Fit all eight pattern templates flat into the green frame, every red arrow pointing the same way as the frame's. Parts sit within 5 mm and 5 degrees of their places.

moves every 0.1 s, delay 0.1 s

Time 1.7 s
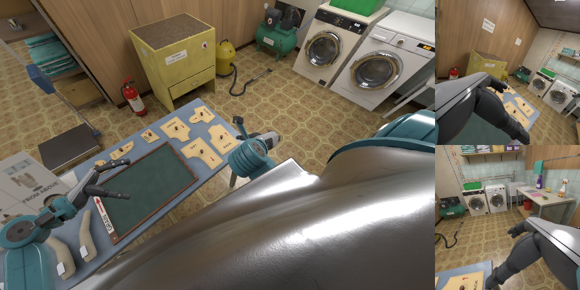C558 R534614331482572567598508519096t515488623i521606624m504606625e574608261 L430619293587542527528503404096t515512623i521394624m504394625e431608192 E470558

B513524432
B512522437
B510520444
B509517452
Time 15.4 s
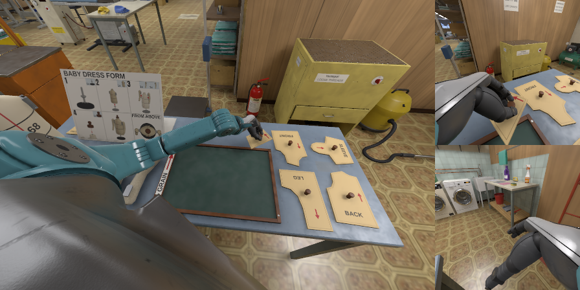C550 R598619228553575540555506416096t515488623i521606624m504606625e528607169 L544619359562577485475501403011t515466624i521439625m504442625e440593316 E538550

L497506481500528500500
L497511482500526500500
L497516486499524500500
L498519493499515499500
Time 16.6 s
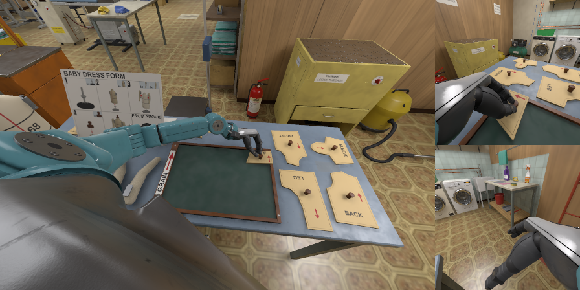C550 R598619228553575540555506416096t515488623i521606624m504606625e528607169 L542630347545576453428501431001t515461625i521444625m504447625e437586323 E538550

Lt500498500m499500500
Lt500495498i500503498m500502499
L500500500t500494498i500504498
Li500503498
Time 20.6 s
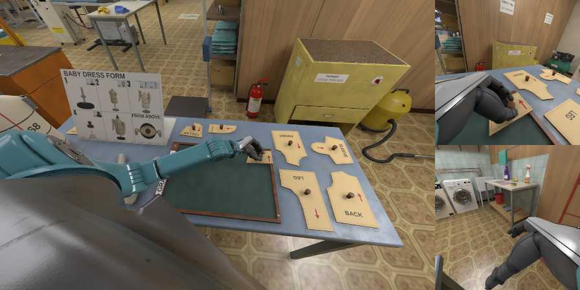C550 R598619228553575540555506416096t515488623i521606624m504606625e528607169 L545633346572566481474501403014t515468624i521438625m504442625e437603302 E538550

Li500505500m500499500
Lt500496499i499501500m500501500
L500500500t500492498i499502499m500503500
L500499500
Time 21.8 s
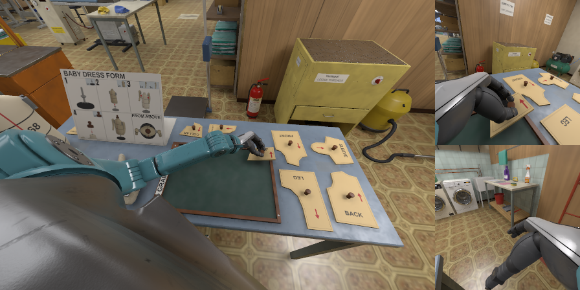C550 R598619228553575540555506416096t515488623i521606624m504606625e528607169 L545626346572566481474501403011t515468624i521440625m504443626e436602303 E538550

hold
L500499500
hold
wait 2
L500492500502500503500
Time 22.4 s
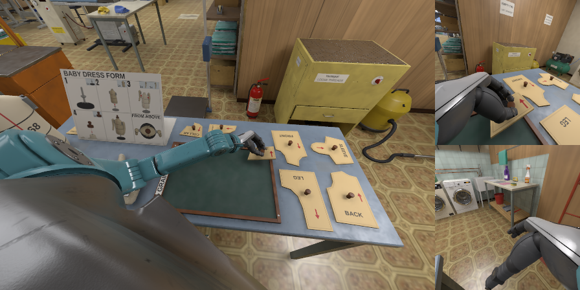C550 R598619228553575540555506416096t515488623i521606624m504606625e528607169 L545625346572566481474501403011t515468624i521440625m504443626e436602303 E538550

L498487501504500507500
L495496502505501511500
L493509503504501513500
L495517502502501508500
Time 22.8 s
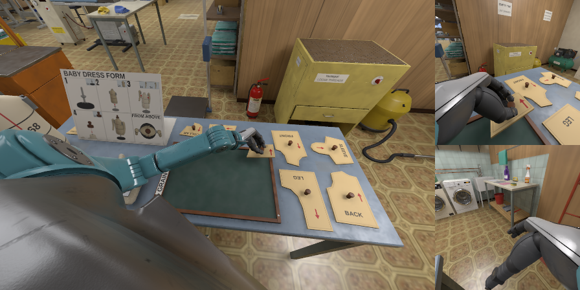C550 R598619228553575540555506416096t515488623i521606624m504606625e528607169 L543623346566574484473503404011t515468624i521440625m504443626e437601306 E538550

L498519501
L499514500500500501500
L500507500
L500503500
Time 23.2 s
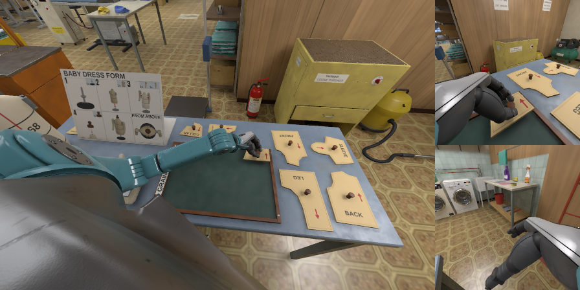C550 R598619228553575540555506416096t515488623i521606624m504606625e528607169 L542630347560579485473503404011t515468624i521440625m504443626e438601306 E538550

hold
hold
hold
L501502499e500499502
L501504499501499501500
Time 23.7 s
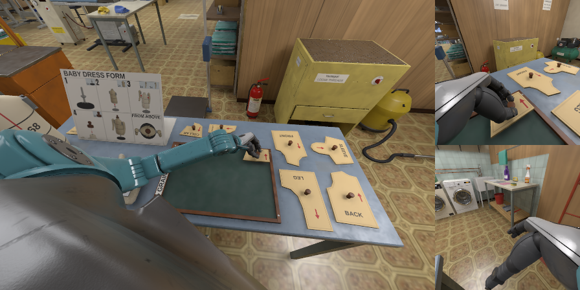C550 R598619228553575540555506416096t515488623i521606624m504606625e528607169 L542631347559579485473503404011t515468624i521440625m504443626e438601305 E538550

L500504500
L500505500
L500505500
L501504500
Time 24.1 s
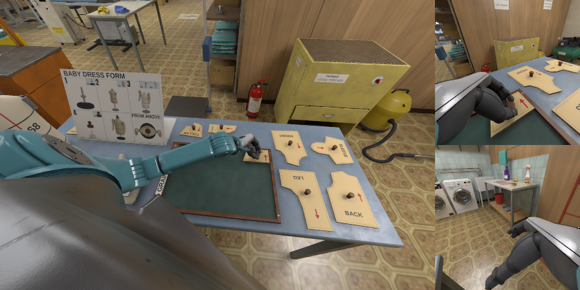C550 R598619228553575540555506416096t515488623i521606624m504606625e528607169 L542632347559580487473503404011t515468624i521440625m504443626e438601305 E538550

L502502501
L503500502
L502500502
L501501501
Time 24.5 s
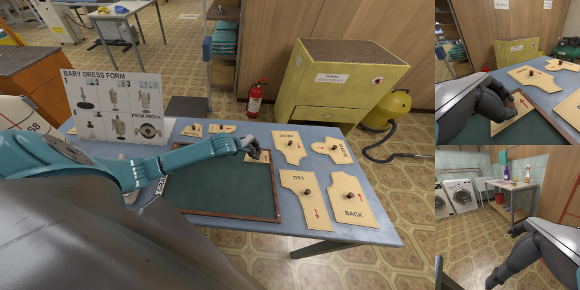C550 R598619228553575540555506416096t515488623i521606624m504606625e528607169 L543633347559580486473503404011t515468624i521440625m504443626e439602305 E538550

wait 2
Lt500497499
Lt500499500i500501500m500501500
Lt500501500i500499500m500499500
Lt500501500i500498500m500498500
Lt500502500i500497500m500497500
Lt500502500i500497500m500497500
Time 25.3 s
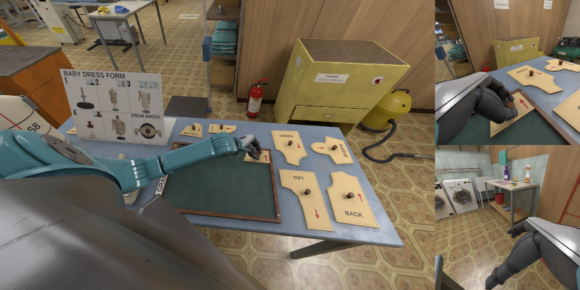C550 R598619228553575540555506416096t515488623i521606624m504606625e528607169 L543634347559580486473503404014t515469624i521439625m504442626e439602305 E538550

Lt500505500i500494500m500493500
Lt500510500i500490500m500487500
Lt500508500i500492500
hold
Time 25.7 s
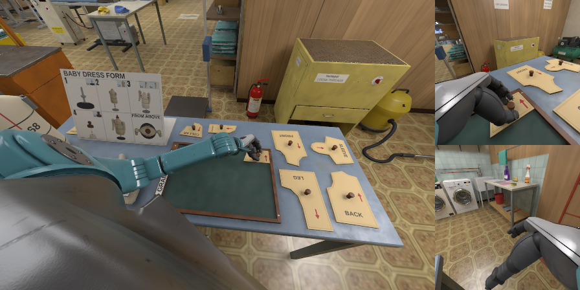C550 R598619228553575540555506416096t515488623i521606624m504606625e528607169 L543634347559580486473503404030t515476625i521431625m504432626e439602305 E538550

hold
hold
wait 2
L500498500
L500496500
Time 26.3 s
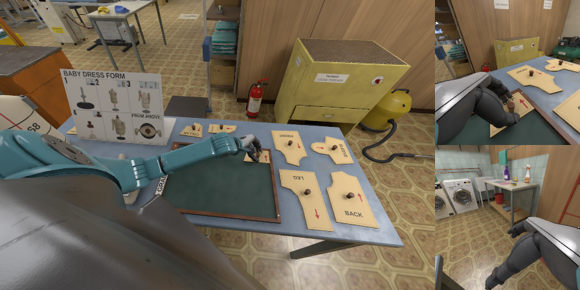C550 R598619228553575540555506416096t515488623i521606624m504606625e528607169 L543634347559580486473503404036t515479624i521428625m504428626e439602305 E538550

L500494500
L500487500
L498480502500499500500
L490475511499493498500
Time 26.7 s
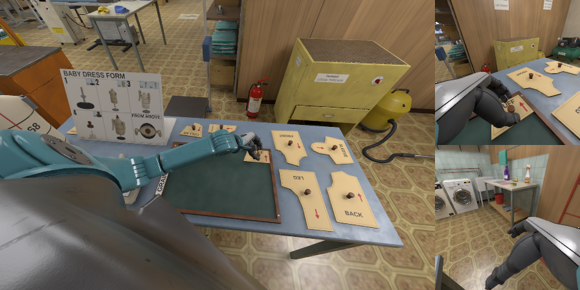C550 R598619228553575540555506416096t515488623i521606624m504606625e528607169 L543629347559580487474503404036t515479624i521428625m504428626e439601306 E538550

L482474520498486495500
L475482526497480493500
L471490530497477493500e493505488
L470495531499475494500e498507487
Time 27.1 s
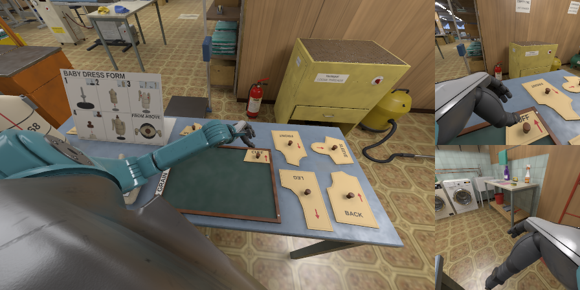C550 R598619228553575540555506416096t515488623i521606624m504606625e528607169 L535620357567574499497501400036t515479624i521428625m504428626e437601305 E538550

L471498531500474497500e506509487
L472501531500473499500e513509488
L473501531500473500500e518508492
L472503531500473500500e520506495
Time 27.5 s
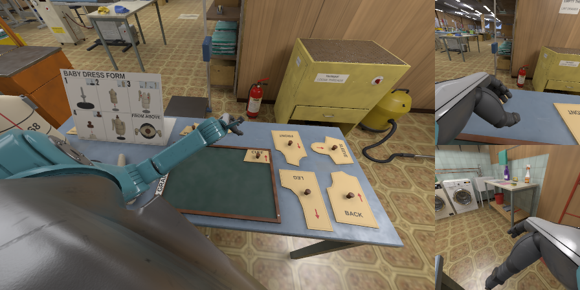C550 R598619228553575540555506416096t515488623i521606624m504606625e528607169 L522619372566571524535500406036t515479625i521428625m504427626e438604300 E538550

L472505532500474500500e521504499
L473509532501476501500e520502502
L476513529501479501500e518500503
L484516520500485501500
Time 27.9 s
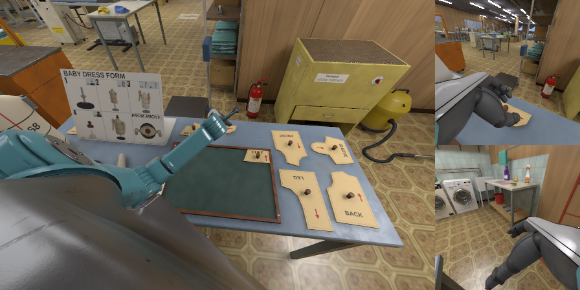C550 R598619228553575540555506416096t515488623i521606624m504606625e528607169 L509622386552571547567500425036t515479625i521428625m504427626e446606299 E538550

L491518510500491500500
L496515504500495500500
L499509501
L501504500
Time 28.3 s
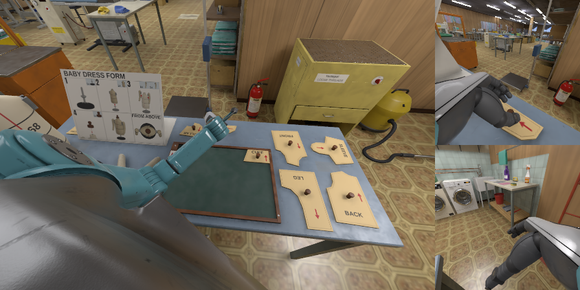C550 R598619228553575540555506416096t515488623i521606624m504606625e528607169 L505628391546572552575500434036t515479625i521428625m504427626e450607299 E538550

hold
L500500500
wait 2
L500506500t500494500i500504500m500506500
L500511500
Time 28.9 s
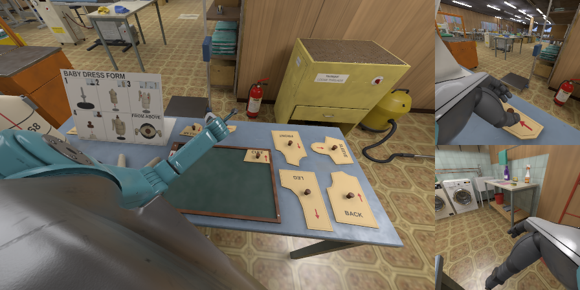C550 R598619228553575540555506416096t515488623i521606624m504606625e528607169 L505629391546572552575500434036t515479625i521428625m504427626e451607298 E538550

L500513500t500494500i500504500m500506500
L500512500t500495500i500504500m500506500
L500509500t500495500i500504500m500506500
L500504500t500495500i500504500m500506500
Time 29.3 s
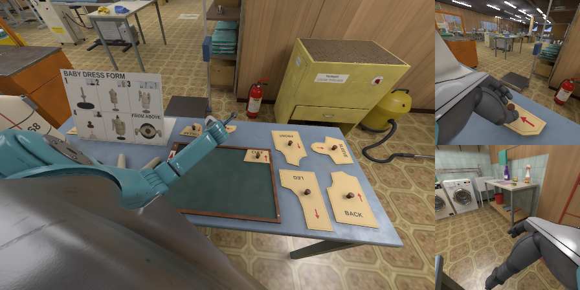C550 R598619228553575540555506416096t515488623i521606624m504606625e528607169 L505634391546572552575500434024t515473625i521432625m504434626e451607297 E538550

Lt500496500i500504500m500506500
L500501500500500501500i500504500m500506500
Lt500500499i500504500m500506499
L500501500500500500500i500504500m500506499
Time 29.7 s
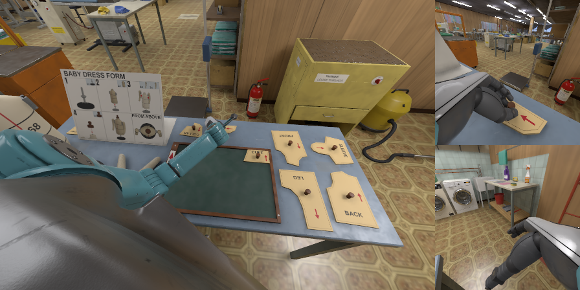C550 R598619229553575540555506416096t515488623i521606624m504606625e528607169 L505635391546572553575500434015t515469625i521437625m504442626e451607297 E538550

Li500504500m500501499
Li500505500
Lt500499500i500505500
Lt500498500i500501500m500501500
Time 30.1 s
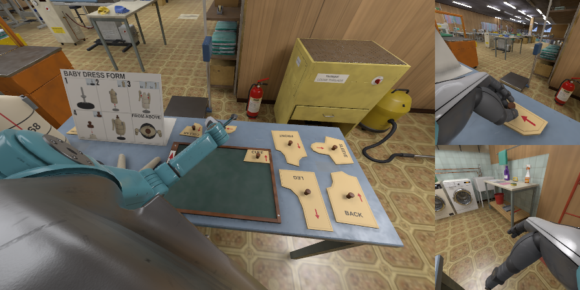C550 R598619228553575540555506416096t515488623i521606624m504606625e528607169 L505635391546572553575500434013t515470624i521442626m504444625e451607297 E538550

L500499500t500495499i499502499m500502500
L500496500t500494499
L500492500i499504498m500503499
L500489500t501494499
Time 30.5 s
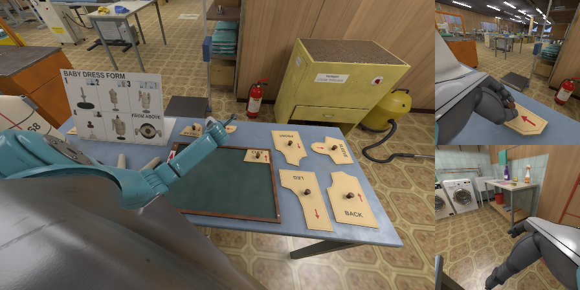C550 R598619228553575540555506416096t515488623i521606624m504606625e528607169 L505634391546572553575500434012t515470624i521442626m504444625e451607297 E538550

L500487500t500496499i500503499
L500486501e498498505
L500488501e498498505
L500493500e499499503
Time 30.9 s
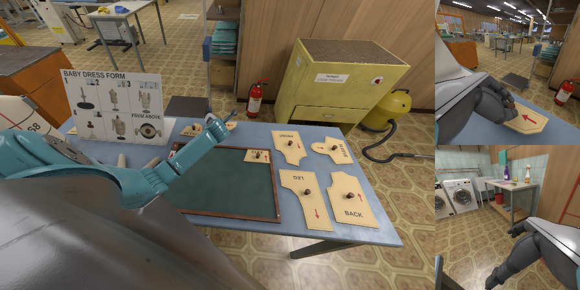C550 R598619228553575540555506416096t515488623i521606624m504606625e528607169 L505629391546572553575500434011t515470624i521442625m504445625e451607298 E538550

hold
L500499500
hold
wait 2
L501492499500502500500
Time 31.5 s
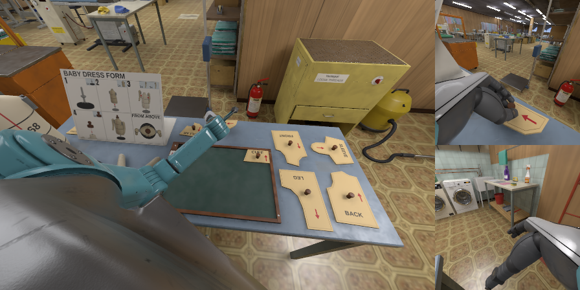C550 R598619228553575540555506416096t515488623i521606624m504606625e528607169 L505627391546572553575500434011t515470624i521442625m504445625e450606299 E538550

L503483496500504500500
L508479486499510501500
L514480476498516502500
L519484470497520503500e483497501
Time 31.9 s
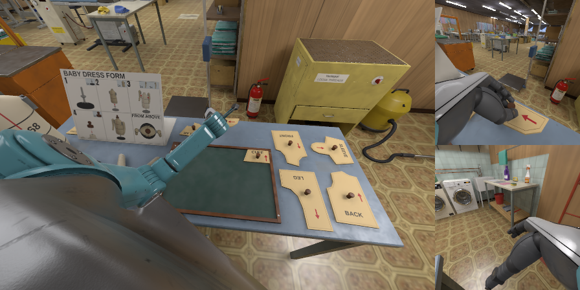C550 R598619228553575540555506416096t515488623i521606624m504606625e528607169 L507621388549572549570500429011t515470624i521442625m504445625e448606299 E538550

L521490467496523504500e482496503
L521495466497524504500t500495499e482496503
L521496467498525503500t500494499
L521498468498526502500
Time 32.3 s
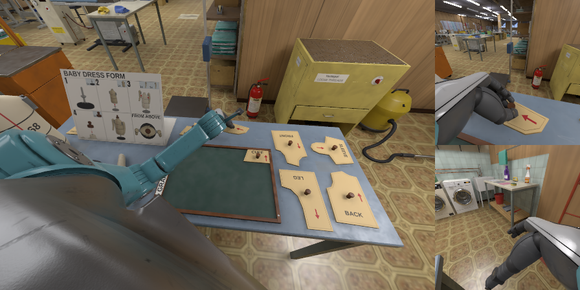C550 R598619228553575540555506416096t515488623i521606624m504606625e528607169 L516616373558577528544500410011t515470624i521443625m504445625e441605300 E538550

L520499469499526501500
L520500469500526500500i500503499
L521500469500526500500
L521501469499526500500
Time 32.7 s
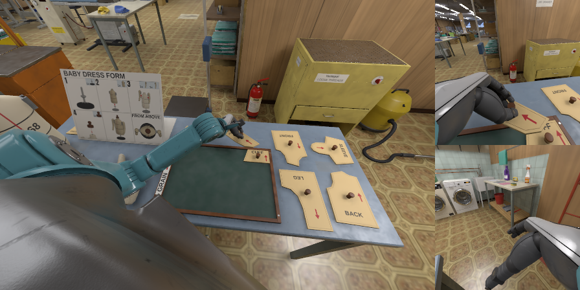C550 R598619228553575540555506416096t515488623i521606624m504606625e528607169 L525616359562578504507500400011t515469624i521442625m504445625e434602302 E538550

L521500469499525499500e492488514
L522501468500525499500
L523503467500525500500
L524506467499525500500
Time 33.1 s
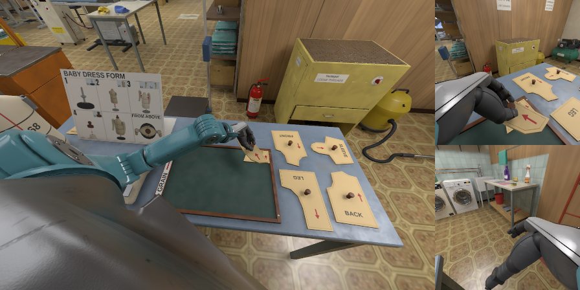C550 R598619229553575540555506416096t515488623i521606624m504606625e528607169 L534616344559579481469500405011t515469624i521442625m504445625e431598307 E538550

L524509467499524500500
L521516471500520499500
L516523477500516499500
L509524487500510500500
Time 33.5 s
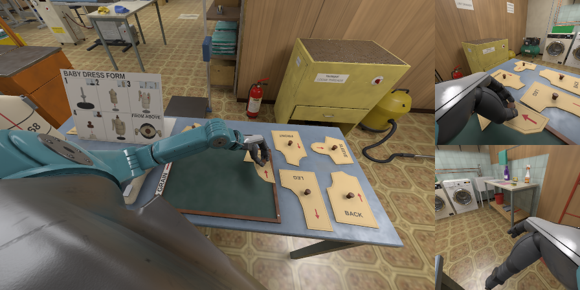C550 R598619228553575540555506416096t515488623i521606624m504606625e528607169 L544621329548579462439499421011t515469624i521442625m504445625e435597311 E538550

L503521496
L500515500
L500509500t500496499
Lm500502500
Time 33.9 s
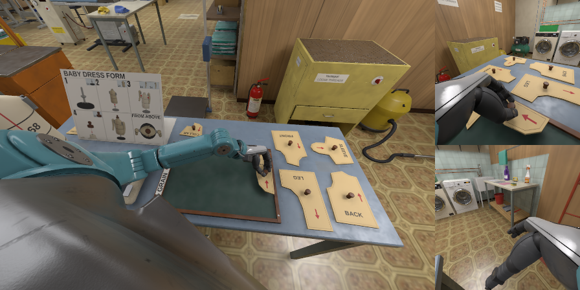C550 R598619228553575540555506416096t515488623i521606624m504606625e528607169 L546630325545579458432499427011t515469624i521442625m504445625e437598310 E538550

hold
hold
L500501499501499502500
L500502499502498504500
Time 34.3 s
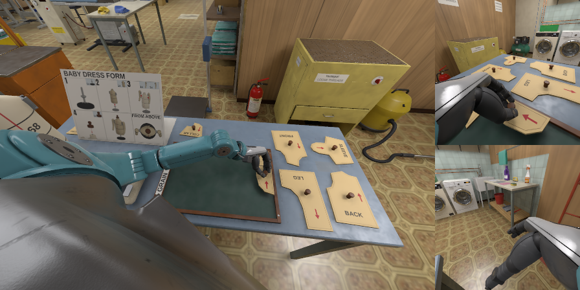C550 R598619228553575540555506416096t515488623i521606624m504606625e528607169 L546631325545579458432499427011t515470625i521442625m504445626e437598310 E538550

L500502499501498503500
hold
L500503501
L500504501
